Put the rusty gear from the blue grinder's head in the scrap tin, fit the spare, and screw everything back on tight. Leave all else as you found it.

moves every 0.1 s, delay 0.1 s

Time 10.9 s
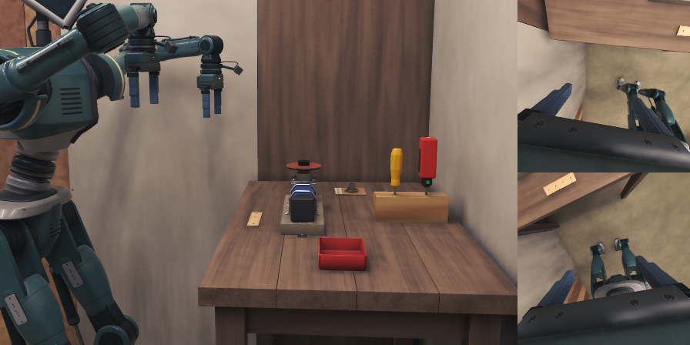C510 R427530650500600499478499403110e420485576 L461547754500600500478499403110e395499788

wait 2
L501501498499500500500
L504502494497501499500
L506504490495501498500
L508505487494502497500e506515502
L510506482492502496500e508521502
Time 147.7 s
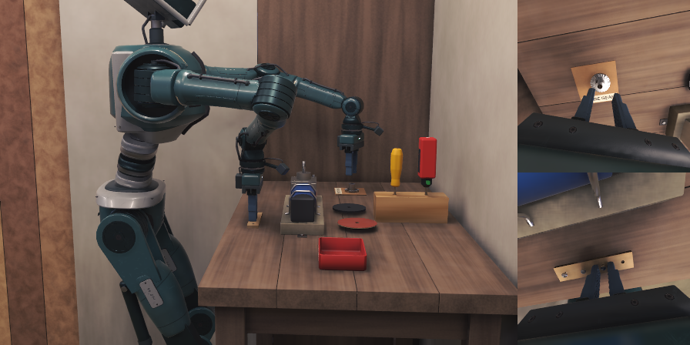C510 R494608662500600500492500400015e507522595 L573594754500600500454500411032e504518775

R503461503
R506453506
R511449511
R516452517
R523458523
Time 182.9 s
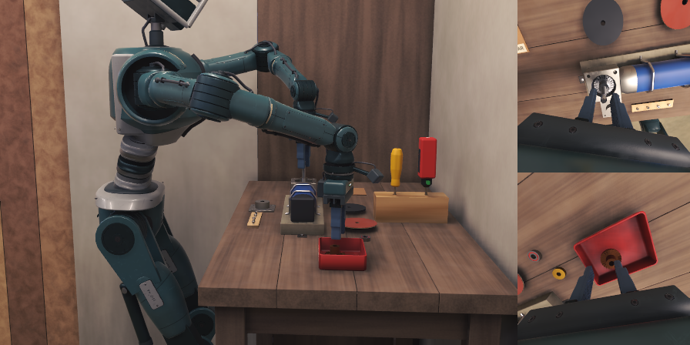C510 R542597591500600500471500404038e478518561 L531577702501600500455500411028e504499769

R528495543500493500500 L511453516e489482512
R528500544500493500500 L517458524e488486515
R528504543500492500500 L523466531e489492516
R527508541500492500500 L527472536e490496516
R520513530500494499500 L529479540e492499514
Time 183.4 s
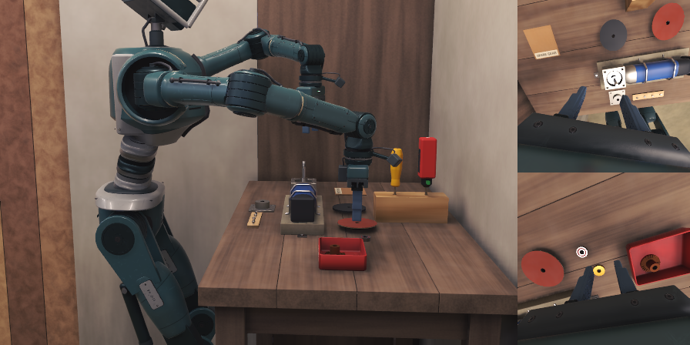C510 R557594613499600500485500401038e495518576 L537553711501600500455500411062e498490775

R511517517500495499500 L530485541e493501512
R504512506 L530489542e495503510
R501505501 L531492542e498505507
L531495544e500506504
L530497542e502506501
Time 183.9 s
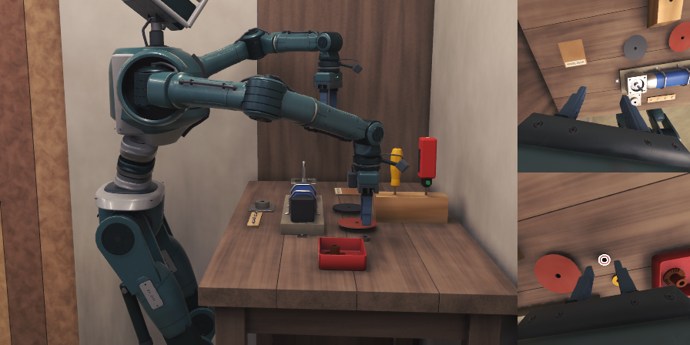C510 R562599621500600500492500400038e501521585 L553545732500600500455500411062e495491781

R500500500 L525498535500500500500e503506499
L519499526e503504497
L510500513
L503500504
hold
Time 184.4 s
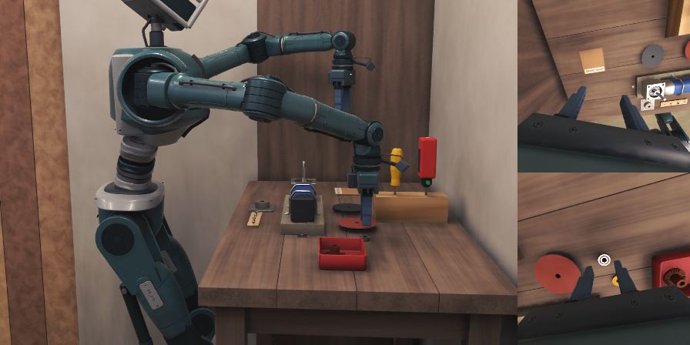C510 R562600621500600500492500400038e501522584 L565544748500600500455499411062e496493781

hold
R500509500
R500517499
R500521499
R501519500
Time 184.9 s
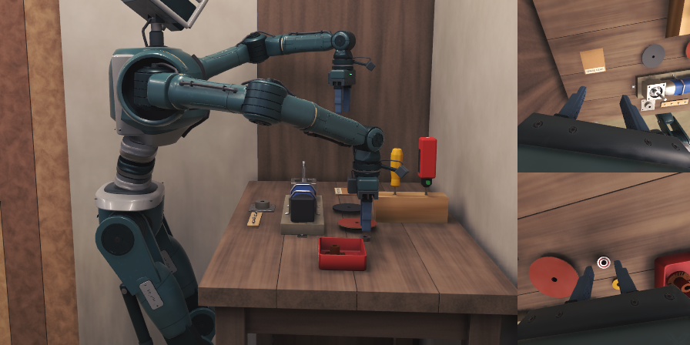C510 R562604621500600500492500400038e501523585 L565544748500600500455500411062e496493781

R500515500
R500511500
hold
hold
hold
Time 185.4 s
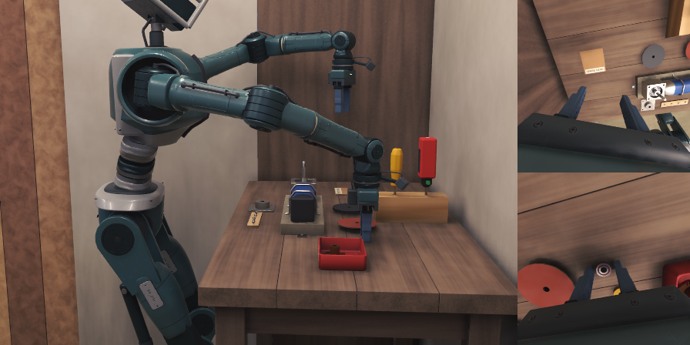C510 R563610621500600500492500400038e502527587 L565544748500600500455500411062e496493781

R500500500500500500462
hold
hold
hold
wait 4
R500489500e499490498
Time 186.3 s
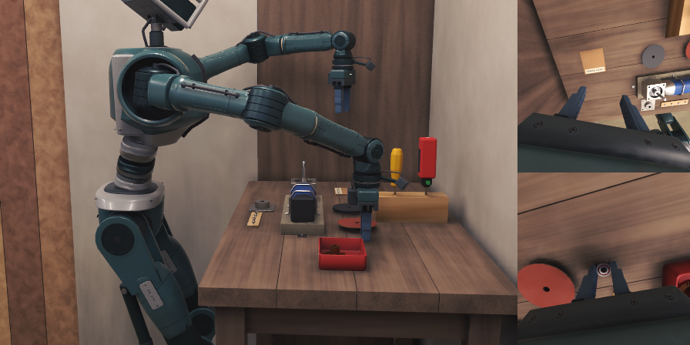C510 R563610621500600500492500400024e502527587 L564544748500600500455500411062e496493781

R499475501
R499460504
R496454508 L500501500
R494450516
R491453523
